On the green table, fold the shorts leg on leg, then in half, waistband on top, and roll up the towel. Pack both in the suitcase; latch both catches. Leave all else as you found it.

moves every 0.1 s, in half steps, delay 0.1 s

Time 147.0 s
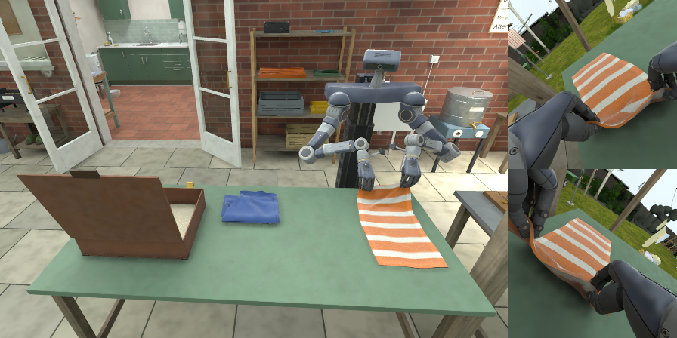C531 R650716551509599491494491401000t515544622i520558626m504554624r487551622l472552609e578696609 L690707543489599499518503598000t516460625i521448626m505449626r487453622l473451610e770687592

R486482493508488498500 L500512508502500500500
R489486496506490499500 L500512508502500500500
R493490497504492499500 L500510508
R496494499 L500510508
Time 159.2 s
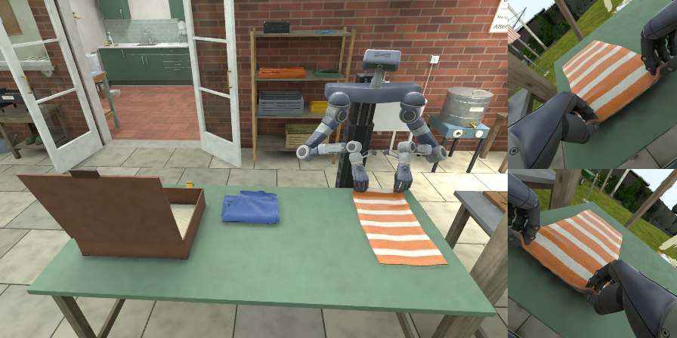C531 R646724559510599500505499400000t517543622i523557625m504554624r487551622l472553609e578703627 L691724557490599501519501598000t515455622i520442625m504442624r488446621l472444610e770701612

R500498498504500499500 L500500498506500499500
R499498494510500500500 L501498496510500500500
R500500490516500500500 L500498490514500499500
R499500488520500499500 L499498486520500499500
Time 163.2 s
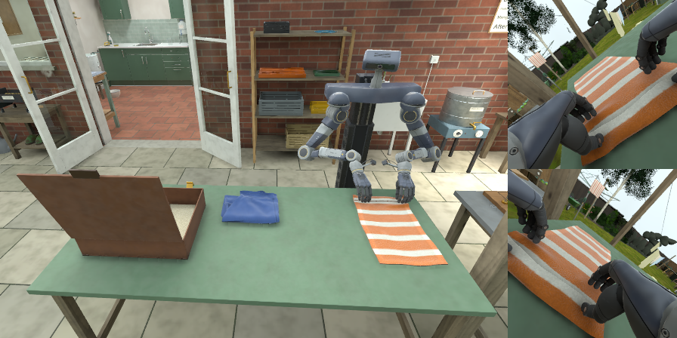C531 R646728544508595471506470405036t515522625i521572625m504572625r487573622l472575609e582707634 L690728541488595473519529594036t515479624i521428625m504427625r488428621l472425610e767705620

R500488502 L500488500
L499490502
R500496502
hold
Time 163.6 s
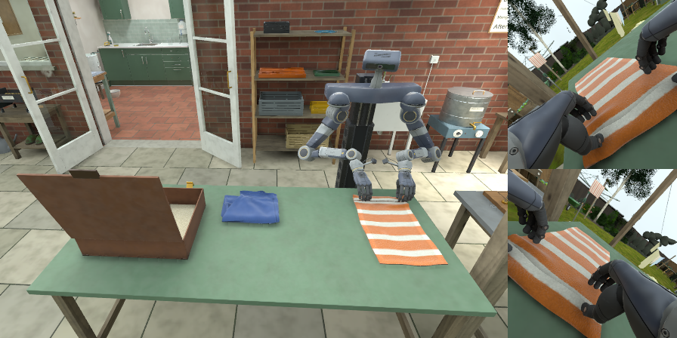C531 R646726544508595471506470405036t515521625i521572625m504572625r487573622l472575609e582707633 L690727541488595473519529594036t515479624i521428625m504427625r488428621l472425610e767705619

hold
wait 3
L500500500
hold
hold
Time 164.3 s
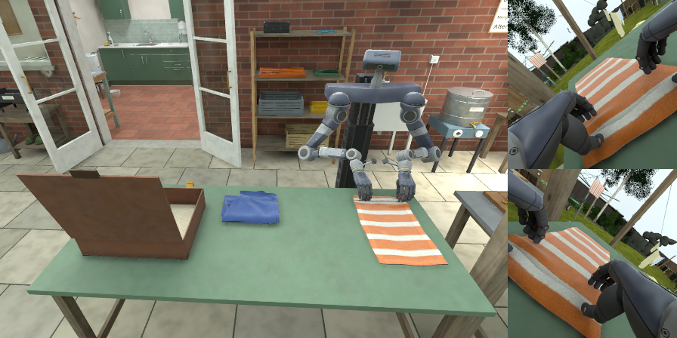C531 R646726544508595471506470405036t515521625i521572625m504572625r487573622l472575609e582707633 L689726541488595473519529594036t515479624i521428625m504427625r488428621l472425610e767705619

hold
R495498505510500498500 L507498504508500500500
R489496507520500497500 L514496505518500500500e509486475
R493494506522500499500 L510494506522500499500
R498494509520500499500t500499500i500502500m500502500r500501500l500501500 L504494507522500497500t500502500i500498500m500499500r500498500l500499500
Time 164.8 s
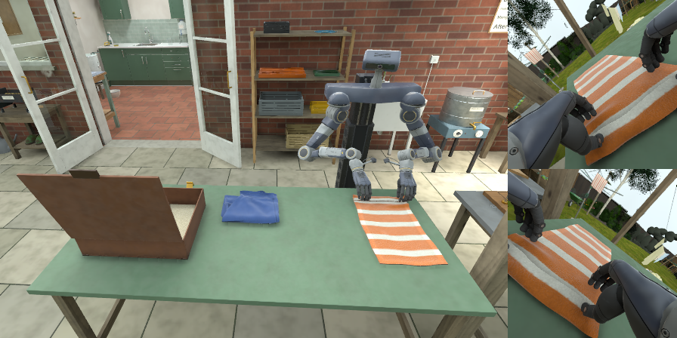C531 R645726545509597478505478403036t515521625i521572625m504572625r487573622l472575609e582706631 L691726542488597479518523596036t515479624i521428625m504427625r488428621l472425610e768704616

R501498514514500499500 L501498514516500498500
R502500518508500500500t500497500i500503500m500503500r500502500l500503500 L500500518508500500500t500503500i500497500m500498500r500497500l500497500
R501500522506500501500 L501500520504500499500m500498500
R501502522506500499500t500497500i500503500m500502500r500503500l500503500e494496501 L503502520506500499500t500502500i500498500m500497500r500497500l500497500
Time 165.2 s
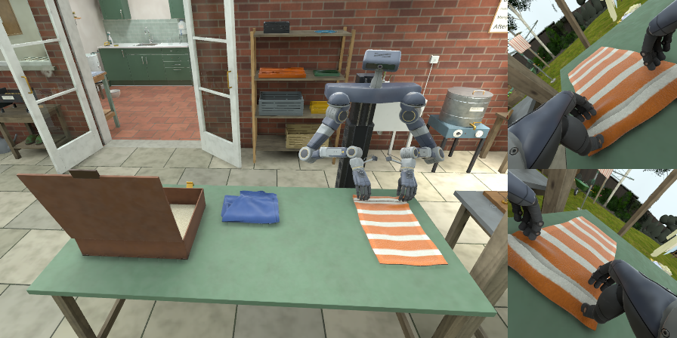C531 R645726548510599490505489401039t515520625i521574625m504574626r487574622l472576609e582706627 L691726544489599491519511598039t515480624i521426625m504426625r488426621l472424610e767703613

R500504518506500499500i500502500 L503504520506500501500
R500504518504500501500t500497500i500503500m500502500r500503500l500503500 L501502520504500501500t500503500i500497500m500497500r500497500l500498500
R501502520504500501500m500502500l500502500 L501502520506500499500i500498500
R500502518504500499500i500501500 L502504518
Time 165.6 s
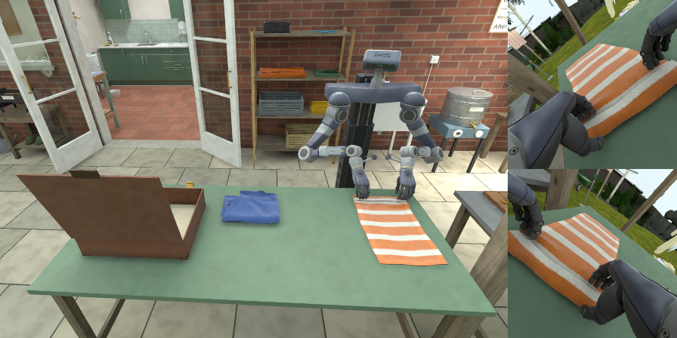C531 R645727552510599494505493400044t515517625i521577625m504576626r487577622l472579609e581706628 L692727549489599495519507598044t515482624i521424625m504423626r488423621l472421610e767703614

R499508513500500500500 L501508512498500500500
R499512506494500501500 L499512506494500501500
R501514504490500500500 L501514504492500500500
R501514504490500500500 L501514504490500500500
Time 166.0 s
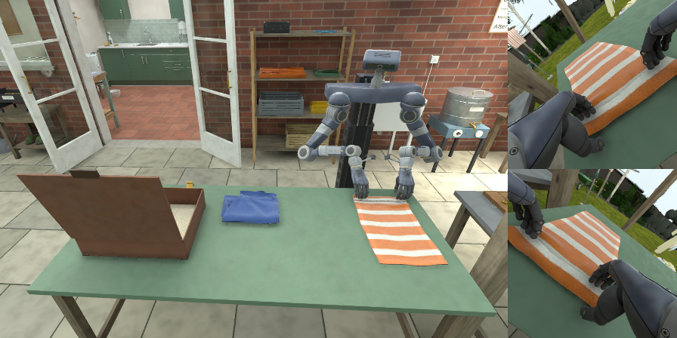C531 R645728554510599493505493400047t514516625i521578625m504578626r487578622l472580609e581706631 L692728551489599495519507598047t515484624i521423625m504422626r488421621l472420610e768704617

R501514504492500500500 L501514504490500500500
R501514504492500500500 L501512504492500500500
L499508502
L500506502498500500500m500501500
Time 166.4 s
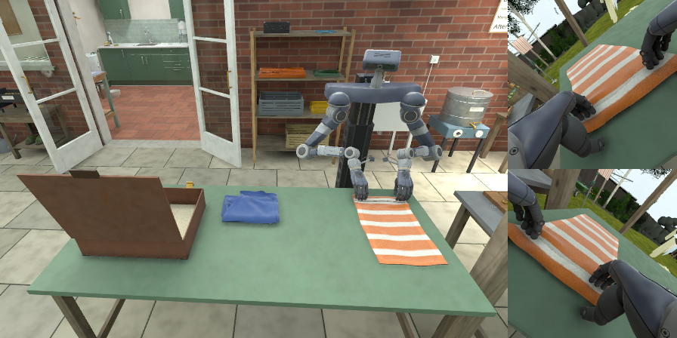C531 R645731555510599486505486401047t514516625i521578625m504578626r487578622l472580609e579705636 L692731552489599488519514597047t515484624i521422625m504422625r488421621l472420610e770703621

Rt501500500 L500506500t501500501r500501500
Rt501500500
R500506500m500499500r500497500l500497500 Lr500503500l500503500
R500506498498500500500t501505500i500497500m500498500r500494500l500494500 L500508498t501495500i500503500m500502500r500506500l500506500
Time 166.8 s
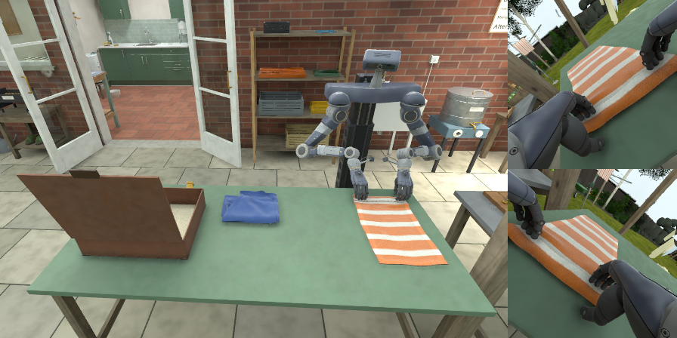C531 R645731555510599486505485401047t514516624i521578625m504578626r487578622l472580609e579705636 L692731552489599487519515597046t515484624i521422625m504422625r488422621l472420610e770703621

R499506496t501511498i500494499m500497499 L499508496t501489498i500506499m500504499r500506500
R499506494t502521496i500489498m500494498 L499508494t502479496i500511499m500506499
R500504492498500500500t502523495i499489498m500493498r500497500l500497500 L499506494498500500500t502477495i500512498m500507499r500503500l501503500
Rt502522494i499488498m500492499r500497500l500497500 L499502496t502479494i500513497m500508498r500504500l501504500
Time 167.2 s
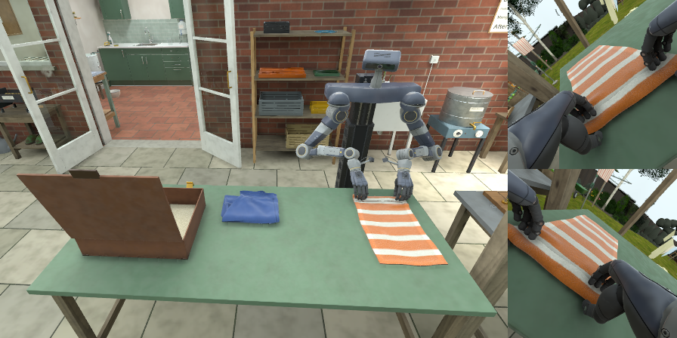C531 R645732554510598485505485401027t516530622i521570624m504573624r487572622l472575609e579705636 L692732551489599487519515597027t516470622i521430625m504427624r488428621l472426610e769704621

R500500498498500500500i500490498m500493499r500495500l500495500 L500500498498500500500t501490497i500509498m500507499r500506500l500506500
R500500498i500492499m500493500r500495500l500494500 L500502498t500496499r500506500l500506500
R500500498498500500500t500503500r500494500l500494500 L500502498498500500500t499498500i500504500m500504500l500505500
R501500498t499500501m500496500r500495500l501495500 L499502496m500504500r500504500l500504500
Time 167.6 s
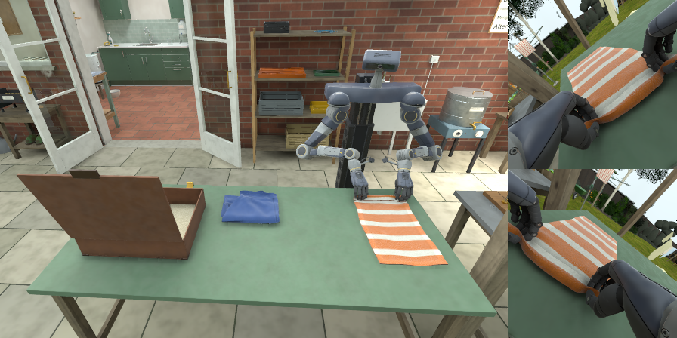C531 R645731553509598484506483402005t517544618i521562623m504566623r487567622l472569609e579705636 L691732550488598485519517597007t517458619i521438623m504434623r488435621l472433610e769704621

R501500498t499501501i500495499m500496500r500496500l501496500 Lt500496499i499505499m500504500
R501500498498500500500r500496500l500496500 L500502498498500499500t500495499i499505499m500504500r500503500l500503500
R499502496500500500500i500495499 L501502496500500498500t500494499i500506499r500503500
R499500494508500498500m500498500r500497500l500498500 L501500494508500500500i500506499m500503500l500503500
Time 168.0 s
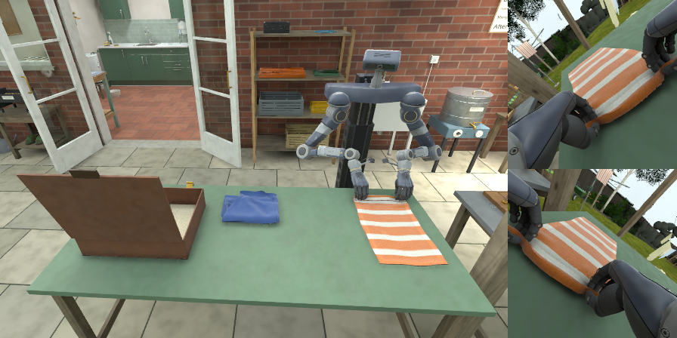C531 R645731552509598483506482402003t517544620i521561624m504562624r487562622l472563609e580706635 L691732549489598484519518597004t517458620i520440624m504438624r488438621l472436610e769704621

R501498494516500498500t499503500i500494499m500498500l500498500 L501498494516500500500t500492497i500507498m500503499r500502500
R501498494518500500500t499504499i500493498m500497500r500498500 L501500494520500497500t500493498i500508498m500504500r500503500l500503500
R501498494520500499500t500507498i500492498m500497500r500498500l500498500 L501500494520500497500t500492497m500504499
R499498496520500497500t500508497i500491497m500497499r500498500 L499498496520500497500t500491497i500508498
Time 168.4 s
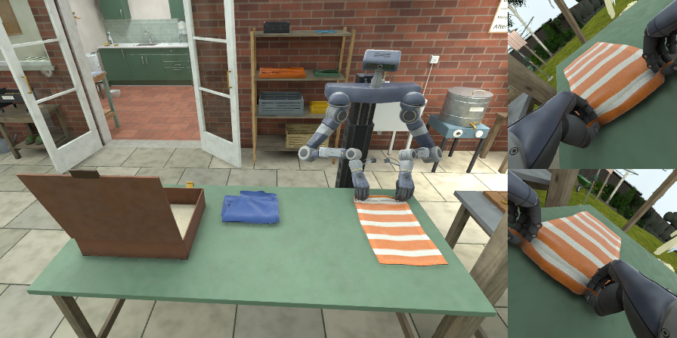C531 R645731551510599494506494400002t517543621i521561625m504560624r487559622l472561609e582706631 L691731548489599495519507598003t517458621i521440624m504440624r488442621l472439610e767704616

R499498496520500497500t500511496i499490497m500496499l500498500 L499498496520500497500t500487495i499510497m500504499r500502500l500502500
R501498494520500499500i499489497r500498500 L499498494520500499500m500505499
R501498494518500500500 L501500494520500499500
Rl500499500 L500500498512500499500t500488495r500501500l500501500
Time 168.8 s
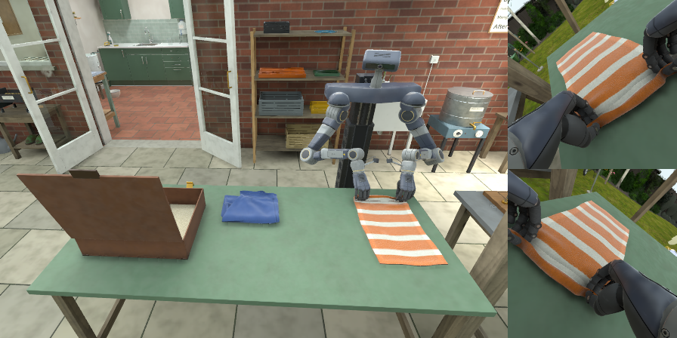C531 R645730550511599510506509401001t517543621i520560625m504559624r487557622l472559609e583705622 L691730547490599510519492598002t517459621i521441625m504441624r488444621l472442610e765703608

Rt500509497i500490497r500499500l500498500 Lt500489496i500509497r500501501
Rt500507498i500492498r500499500 Lt500491497i500508498m501503499l500501500
R500500502t499505499m501498500 L500500502t500492497i500507498
Rr500499500 Li500508498r500501500
Rt500510496i500490496m500496499r500498500l500499500 Lt500485494i500511496m500505498l501501500
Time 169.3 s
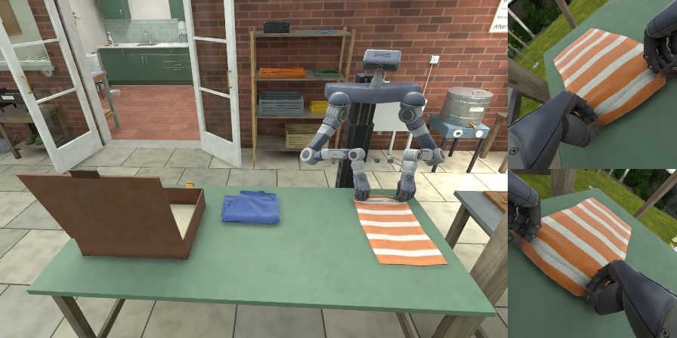C531 R645730550511599512506512401002t517543622i521560626m504558624r487556622l472557609e583705619 L691730547491599514519488597003t517459622i521441625m504441624r488444622l472443610e764702606

Rt500512495i500489496m500495498 Lt501482492i499512495m500506498
Rt501521490i499484494m500493497 Lt501478490i499514494m500507497
Rt501522489i499483493 Li499515494r500501500
Lt502478489
Ri499482493m501493497 Lt502478489i499516494m500508497l500501500
R500498500502500500500l501499500 L500498500502500500500r500501500
R501494498504500499500t501522489r500499500 L498494499504500499500
R501490494506500499500 L499490494506500501500t502477489m501508497r500502500
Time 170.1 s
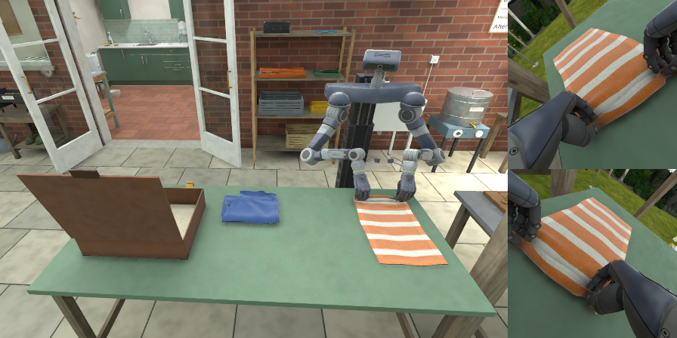C531 R645730550511599513505513401000t517544622i520560626m504557624r487554622l472556609e583704619 L691730546491599514519487597001t517458622i520442625m503442625r488446622l473444610e764702605

R502484489508500500500m500492497 L498486490508500500500i500517494l500501500
R502484489510500500500i500481493 L498484490510500500500m501508497
R502486489512500499500 L495484489512500499500t502476488i499517493m501509496
R501490487514500499500t502523489l500499500 L497490488514500499500i498517493r500501499l500501500
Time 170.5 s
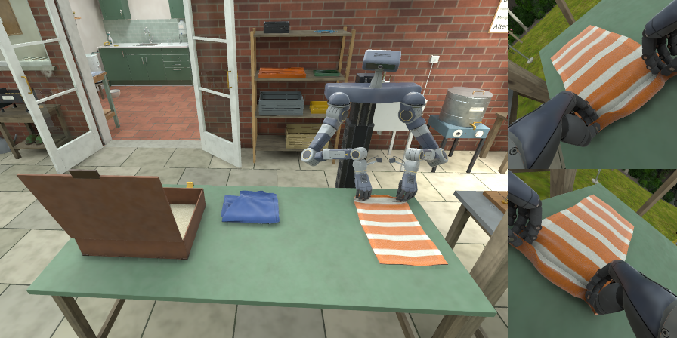C531 R645727547512597520506520402000t517543622i521560626m504557625r487553622l473555609e583702613 L690727544491597522519480596001t518459622i522442626m504442625r488447622l473445610e763699600

R501494487514500499500r500499500 L499494488514500499500t501475488
R499498488518500498500 L499498486518500500500
R499500486522500499500 L499500486524500498500
R498500484524500498500t501524488m500492496 L499500486524500498500m500509496r500501500
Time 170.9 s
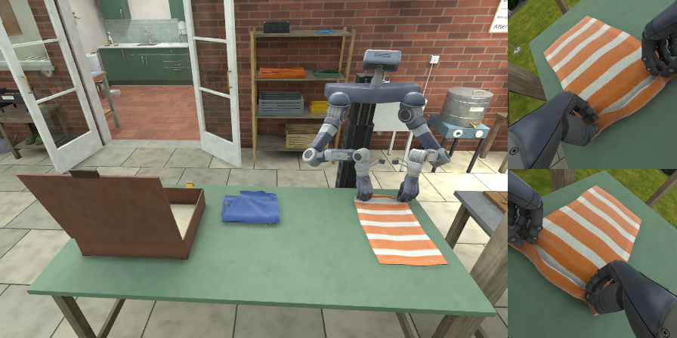C531 R645726545513594533506533406000t518543622i522560626m504557625r487552622l473554609e584698605 L690726541492593535519467593001t517459622i521442626m505443625r488448621l473446610e761695592

R498500484524500498500 L501500485524498498500
R499500488520500497500i498481493 L499500488520500497500
R501500494514500499500 L498500492514500499500
R500500498498500500500t500519491i498484494m501494497r500501500l500501500 L500500498498500500500t501479491i499514494m500507497r500499500l500499500
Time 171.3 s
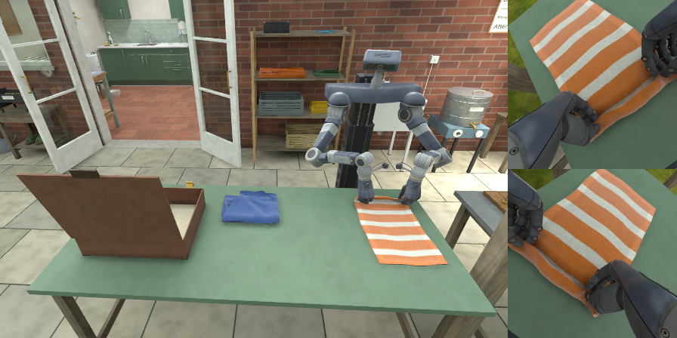C531 R645726542514586548506548413000t517543622i522560626m503557625r487552622l473554609e586693597 L690726539494586550518452586001t517459623i521442626m504443625r488449621l473446610e757691585

R500500500482500502500t499506498i499491497m501498499r500504500l499504500 L500500500480500503500t499493498i499506498m500502499r500495500l500496500e514506515
R500498502474500502500t498493501i500499499m501503500r500508500l500505499 L500498502474500502500t498505501i500499499m500498500r500492500l500495500
R502498501471500501500t498491502l500506500 L500498502472500502500t498507502i500499500l500493500
R500500500472500502500t497487502i500503499m500505500r500507500l500507500 L500500500472500502500t498511502i500496500m500496500r500493500l500492500
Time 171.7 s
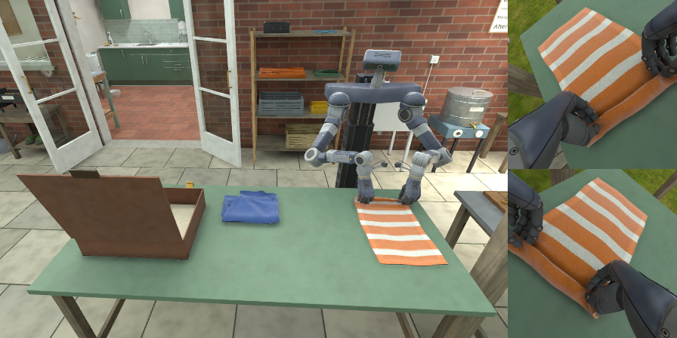C531 R645726541513592537506536407004t517540623i521559626m504558625r487557622l472558609e585695599 L690726538492592538518464591004t516461623i521441625m504441625r488443621l473442610e759692587

R500498498472500502500t498492501i500503500m500503501r500503500e491516531 L500500498471500501500i500497500m500497500r500497500l500495500
R500498498472500502500t500494500i500505500m500504500r500504500l500506500 L500498498471500501500i500495500m500495500r500495500l500495500
R500498500472500502500t500498500m500502500l500503500 L500498500472500502500t500501500i500499500m500499500r500498500l500499500
R500498502471500501500t501497500i500504500m500504500r500504500l500504500 L499498502472500502500t500502499i500496500m500496500r500496500l500496500
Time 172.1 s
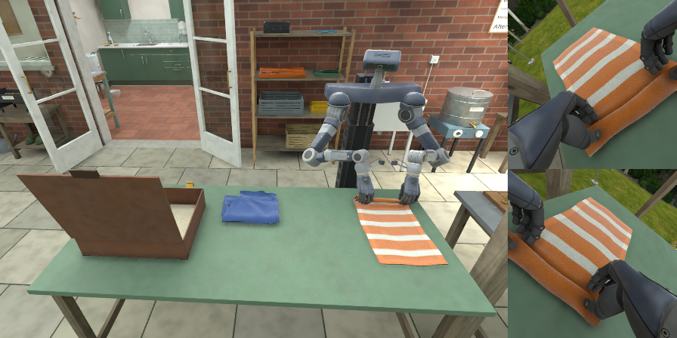C531 R645726539511598516505515401018t515530624i521563625m504563625r487563622l472565609e584699607 L690727536491598517519485597018t515470625i521437625m504437625r488437621l473435610e761696594

R500498502471500501500t500498500r500503500 L499498502474500502500t500501499i500499500m500499500r500498500l500498500
R500500502474500502500t500497500i500503500m500504500r500504500l500504500e501518539 L500500500474500502500t500504500i500496500m500496500r500496500l500495500e508516535
R502502500476500502500 L500502500476500502500t500503500m500498500l500498500
R502502500476500502500t500497500i500503500m500503500r500504500l500504500 L500502502476500502500t500504500i500496500m500496500r500496500l500496500
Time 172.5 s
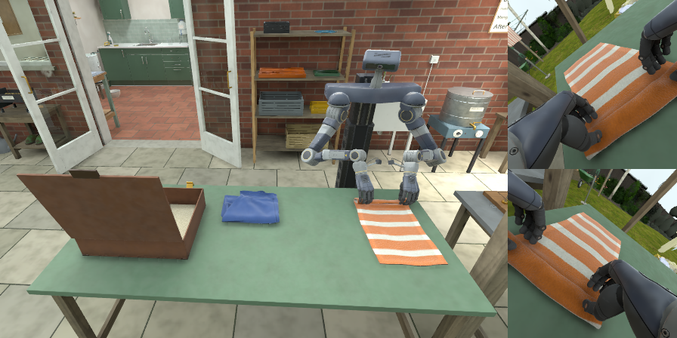C531 R645726538510599495506494400024t515527624i521566625m504567625r487567622l472569609e584704617 L690727535490599496519505598023t515472624i521434625m504434625r488434621l472431610e763701603

R500502502478500501500l500502500 L499502502476500502500t500502500i500498500m500498500r500498500l500498500
R500502502478500501500t500496500i500504500m500503500r500503500l500503500 L499502502478500501500t500504500i500496500m500496500r500496500l500496500
R500502502476500502500r500502500 L499502502478500503500
R500502502484500502500 L500502502484500502500r500498500
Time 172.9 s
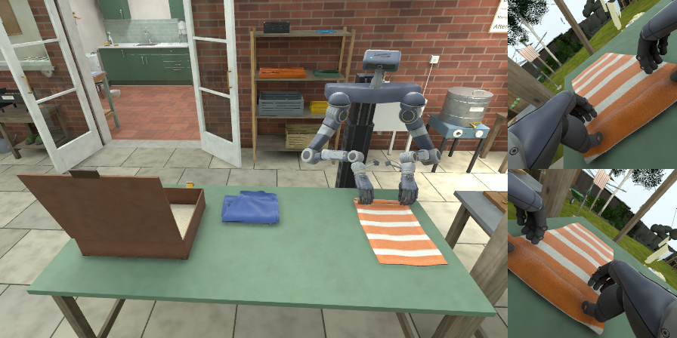C531 R645727538509597477506477403031t515524624i521570625m504570625r487571622l472572609e586708627 L689727535489597479519523595030t515476624i521430625m504430625r488430621l472428610e763705612

hold
hold
hold
hold
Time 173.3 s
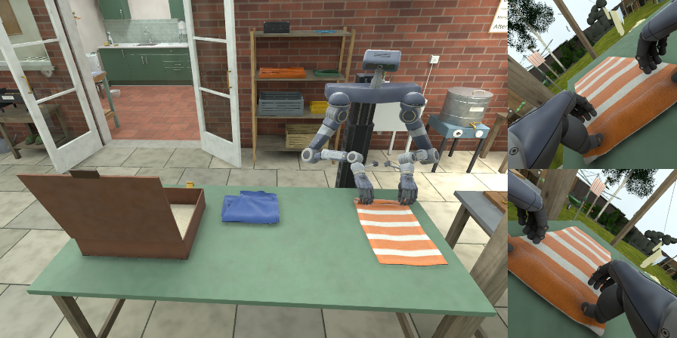C531 R646727537509596473506472404034t515522624i521571625m504571625r487571622l472573609e587710631 L689727534488596474519528594033t515477624i521429625m504429625r488428621l472427610e763707616

hold
R497494505512500499500m500501500r500501500l500501500 L503494503512500499500t500501500m500499500r500499500l500499500
R495490505524500498500t500499500i500501500l500502500 L507490503524500498500t501502500i500499500
R497490505526500498500m500501500r500501500 L505490503528500498500t500502500
R499490506524500498500t500497500i500503500m500503500r500502500l500503500 L501490506526500498500t500503500i500497500m500498500r500498500l500497499
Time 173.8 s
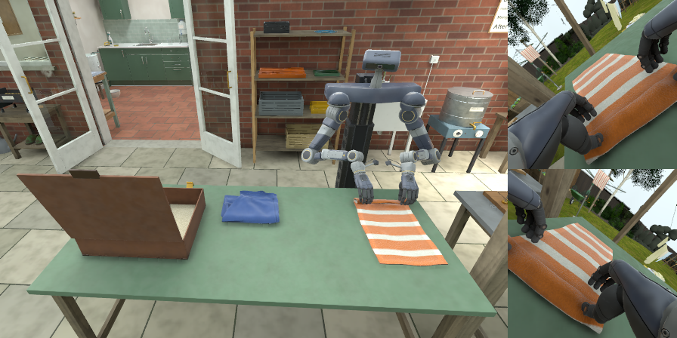C531 R645726538509598482506481402034t515522624i521571625m504571625r487572622l472574609e586708626 L690726535489598483519519596034t515478624i521429625m504428625r488428621l472426610e763705612

R501494512516500498500i500502500r500502500 L499492515t500502500i500498500r500498500
R500500518504500499500t500496500i500503500m500504500r500504500l500503500 L501498520t500503500i500497500m500496500r500497500l500496500
R501502522498500500500m500502500e500504518 L501504522i500498500e506504515
R501504522t500497500i500503500m500503500r500503500l500503500e498504519 L501504520498500500500t500503500i500497500m500496500r500497500l500497500
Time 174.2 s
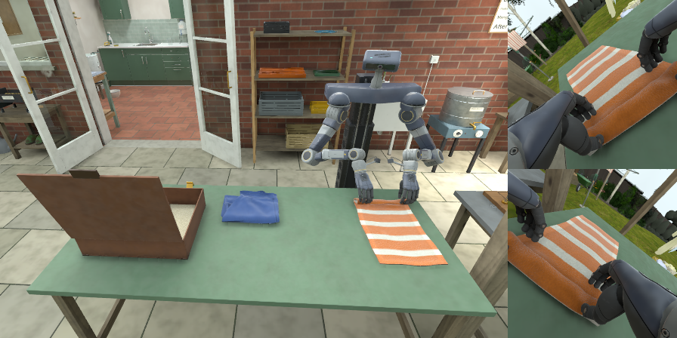C531 R645725541510599493505493400040t515520624i521574625m504575625r487575622l472577609e586707621 L690725538490599495519507598039t515481624i521426625m504426625r488426622l472423609e763703607

R501506520498500500500 L501504520498500500500
R500506518496500501500 L501506520496500501500r500498500
R502508516490500500500 L502510516490500500500
R501514514482500502500 L503514512482500500500m500501500
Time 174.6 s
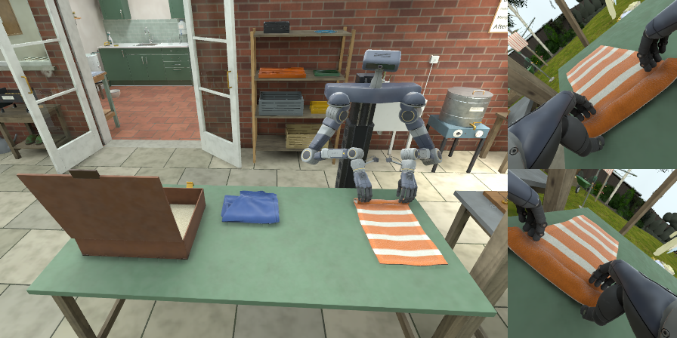C531 R645727545510599491506491401045t514517624i521577625m504577625r487577622l472580609e586708627 L690727542489599493519509598045t515483624i521423625m504422625r488423621l472420609e764705612

R501516512480500503500 L501516512480500501500
R500514510480500501500t501502500i500497500m500497500r500498500l500497500 L500514510480500503500t500498500i500502500m500503500r500503500l500503500
R501510506484500500500t501506500i500498500m500499500r500495500l500494500 L499508504484500502500t500495500i500503500m500501500r500506500l500506500
R500504500490500500500t500504500i500497500m500497500r500497500l500497500 L498504500490500500500t500497500i500503500m500503500r500503500l500504500
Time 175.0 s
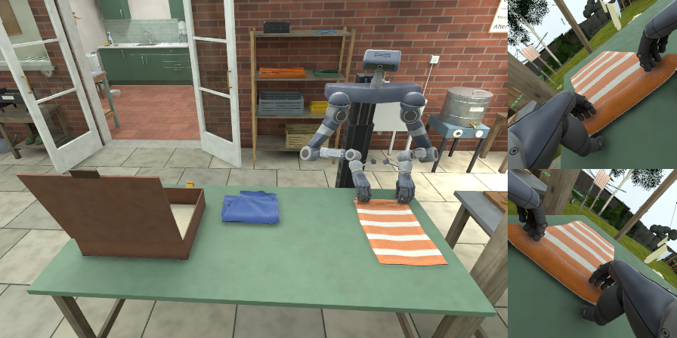C531 R645730547509597477506476403045t515517624i521577625m504577625r487577622l472579609e585709638 L691730544488597478518524595045t515483624i521423625m504423625r488423621l472421609e765707622

R499502496492500502500t500505500m500499500r500495500l500495500 L500502498492500500500t500495500i500503500r500505500l500505500
R499500496492500500500t501512498i500493499m500496499r500496500 L500502498492500502500t501487498i500507499m500505499r500504500l500504500
R499502496492500500500t502521495i499489498m500493499r500496500l500496500 L501502496492500502500t502477494i500512497m501507498r500505500l500504500
R499500496492500502500t502522493i499487497m500492498r500496500l501497500 L501502496492500500500t502476493i499513497m501508498r500504500l500504500
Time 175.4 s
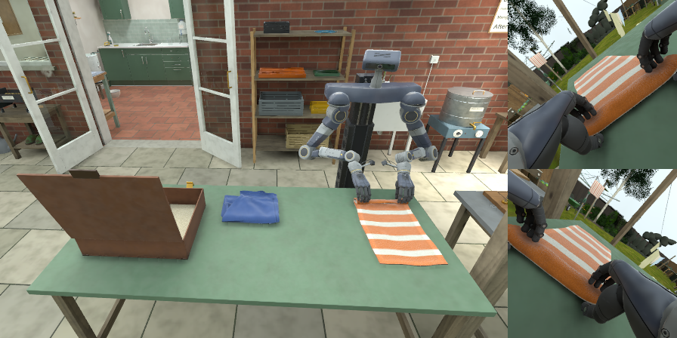C531 R645730546509595470506469405035t515524624i521573625m504574625r487571622l472573609e584709640 L690730543488595471518531593034t515477624i521428625m504427625r488429622l472427609e766707625

R500498498490500502500t502523491i499486497m500491498r500496500l501496500 L501500498490500500500t502477491i499514496m500509498r500505500l500504500
R500500498490500500500t501516494i500489497m500492498r500495500l500495500 L500500498490500500500t501486495m500507499r500505500l501505500
R500500498492500500500i500490498r500496500l500495500 L500502498492500500500t501489496i500510498m500507499r500505500l501505500
R500500498494500499500t500512495i500489497m500494499r500496500l500496500 L499502496494500501500t501489496r500504500l500504500
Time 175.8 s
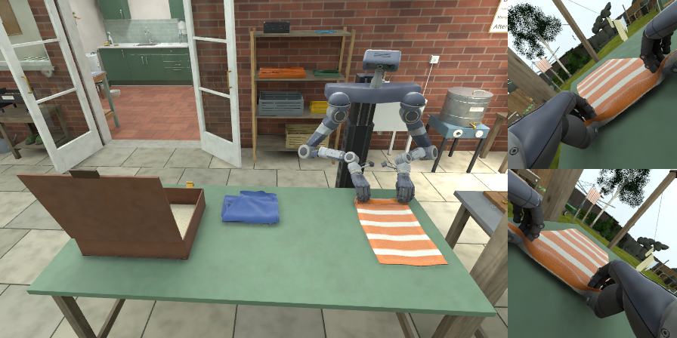C531 R645730545508593463506463407006t518543619i520562623m504566623r487567622l473569609e583708642 L690730542487593464518537591004t517456619i520438623m504435623r488434622l472432609e767706627

R499500496500500500500t500511495i500489497m500494499r500496500l500496500 L501500494502500500500m500506499r500504500l500504500
R500498492510500500500t500511496r500496500l500497500 L500498492510500498500t501490497m500506499r500504500l500504500
R500498492514500499500t499509497i500490498l500497500 L500498492514500499500t500492498i500509498
R500498492514500499500m501495499r500497500 L500498492515500501500t500494498i500508498m500505499r500502500l500502500
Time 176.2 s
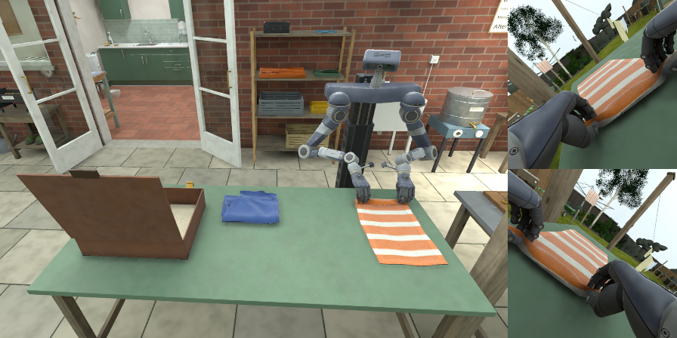C531 R645730543508593464506463407004t518544620i521562624m504563624r487562622l472563609e584709641 L690730540488593465519536591003t517456620i521439624m504437624r488439622l472437609e766707626

R500498492514500499500t499508497l500498500 L501498494514500499500t500494498r500502500l500502500
R501498494514500499500t499507497r500498500l500498500 L499498494514500499500t500496499i500507498r500502500l500502500
R500498498508500500500t498506498i500492498m500496499r500498500l500498500e514506489 Lt499498500i500505499m500503499
Rt498503499i500494498m500497499 Lt499500500i500504499l500501500
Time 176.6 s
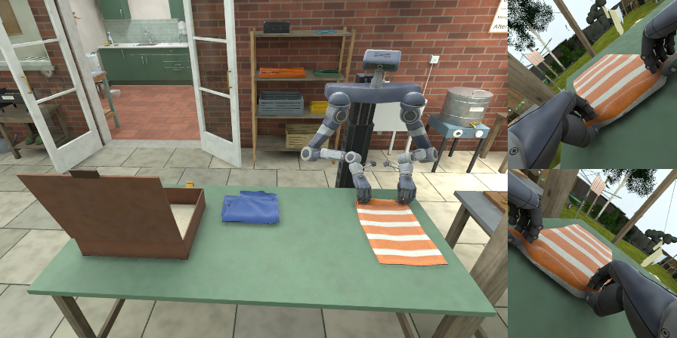C531 R645730542509596474506474404004t518543621i521561625m504562624r487559622l472561609e587710636 L690730539488596476519526595004t517458621i521440624m504439625r488442622l472440609e764707621

Rt498502500i500495499m500498500 Lt499501501i500503500m500502500r500501500l500501500
Rt498501501l500499500 Lt499502501i500502500m500501500l500501500
Rt498500501i499497499 Lt499503501i500501500r500501500
Rt498501500i499496499r500498500l500499500 Lt499501500m500501500r500502500l500502500
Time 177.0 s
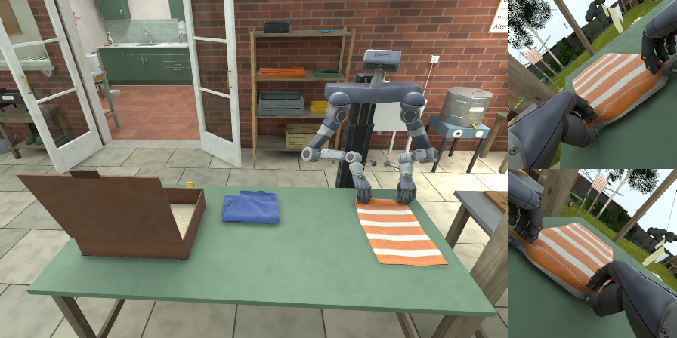C531 R645730542509597475506475403005t518541622i521560625m504562625r487558622l472560609e588711636 L690730539488597477519525595005t516461623i521441625m504440625r488443622l472441609e764707620

R500500500502500500500t499507498i499494499m500496499l500499500 L500500500502500500500t500496499i500503499m500502500
R500498498506500501500t500517493i500489497m500493498 L500496498506500499500t501486495i499508498m500505499
R499494496510500500500t501524489i500485495m500492497l500499500 L501494496510500500500t502476489i499513495m501507497
R499494494512500499500t501524488i500485494m500492497r500498499l500498500 L501492496514500499500t503476489i499514495m501508497r500501500
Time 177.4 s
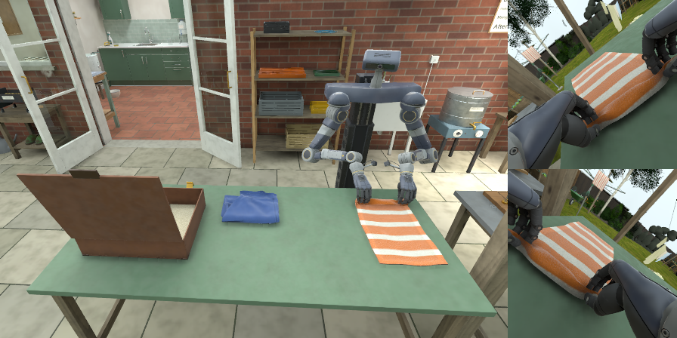C531 R645729541509597479506478403004t517540623i521559625m504559625r487556622l472558609e589711634 L690730538488597480519522596003t516460623i521443625m504442625r488445622l472443609e763707619

R499492494516500498500t501524488i499485494m500492497 L501490496516500498500t503476488l500501500
R499490494520500499500t501524488 L499490494518500498500i499514495r500501500
R501490494522500499500i498484494r500499500l500499500 L500492492522500499500t503475488m500508497r500502500
R500490490524500498500t501525488r500498500l500499500 L500490490526500498500i499515494l500501500
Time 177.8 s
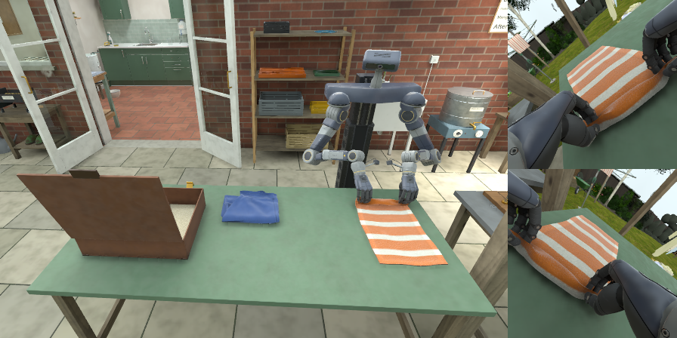C531 R645728540510599493505492400002t517541623i521558625m503558624r487555621l472556609e588709625 L690728537490599493519508598002t516460623i521443625m505443624r488446622l472444609e762705611

R499490488526500498500m501492497 L499490488528500498500l500501500
R499490488528500498500l500499500 L499490488528500498500t503474488m500508497r500501500l500502500
R499492488528500498500t502526487i500483493 L499492488528500498500i500515494
R499494486528500498500 L499494486528500498500r500501500
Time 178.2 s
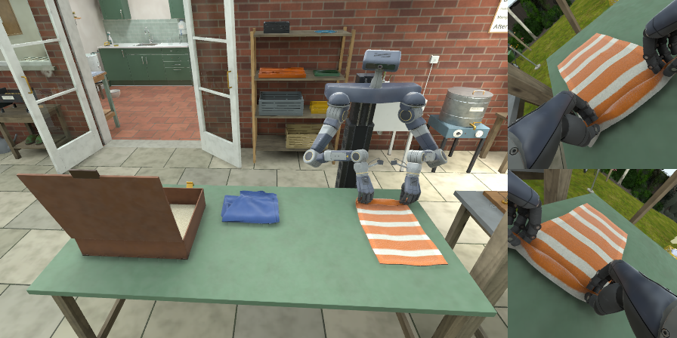C531 R645726538511598514506513401002t517540623i520558625m504557624r487553621l472555609e586703611 L690726535491598515519487597001t515460623i520444625m504443624r488447622l472446609e761699597

R498494484528500498500l501499500 L498496484527500500500t503473487
R500496484526500498500 L500496482527500500500i498515494
R500498484526500498500 L500496482526500498500
R498498482527500500500 L500498484526500498500m500509497
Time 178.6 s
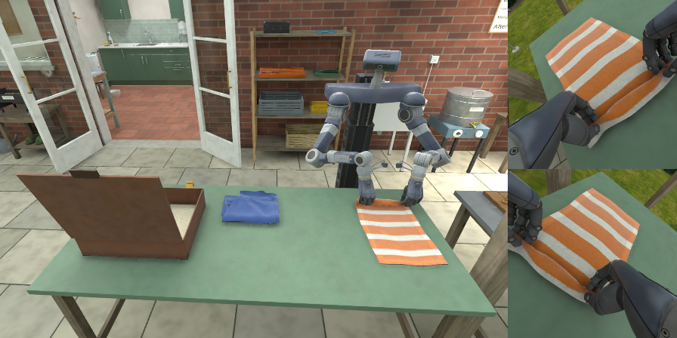C531 R645725535513593534506534406002t518540623i521557625m504557624r487553621l473554609e587696599 L690725532492593536519466592001t516460623i521444625m504443625r488448622l472446609e757693587

R498498482524500498500 L500500484524500498500i500515494r500501500
R498502484522500499500r500499500 L500502484522498497500
R499504486522500499500 L498504484522500497500i500516494l500501500
R499506486522500499500 L499506486522500499500t503471486
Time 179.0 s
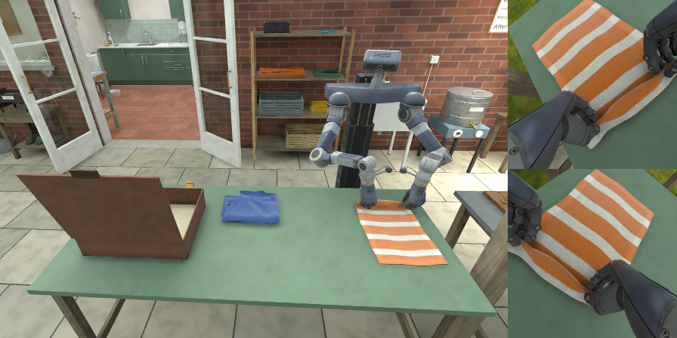C531 R644725531514584552507551414002t518540623i521557625m504556624r487553621l473554609e591690590 L690725528494584553517449584001t516461624i522445625m503444625r487449622l472446609e752687579

R499506488518500498500i499484494 L499506488518500500500m501509496r500501500
R501502494 L501502494510500500500t503470486l500501500
R500498500502500500500
Rt501527487m501493497
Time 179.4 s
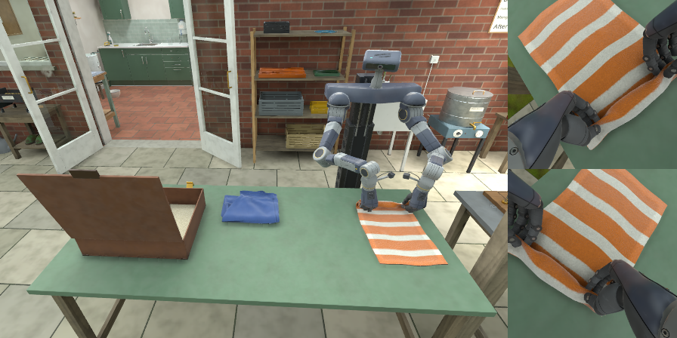C531 R645726529515578560507560420002t518540623i522557625m504556624r487552621l473554609e594686585 L690726526494578563517439577001t516462624i523446625m504444625r487450622l472448609e747683574

Li497515493r500501500
Lm501509496
R500502498l500499500 L500502498i498516493
R500502492502500501500 L500502492502500500500
